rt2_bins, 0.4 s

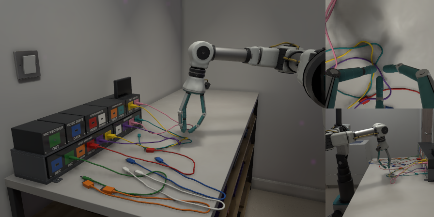R 480 -365 63, 15 9 -98, -62 78 -2, 15, tips 0 -14 199, 12 7 200, -12 7 200. Base. Camera 199 548 393, 37 -89 -25, -93 -38 -1

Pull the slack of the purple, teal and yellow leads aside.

0 127 128 128 128 128 128 234 128 128 128 128 128 128 128 128 128 128 128 128
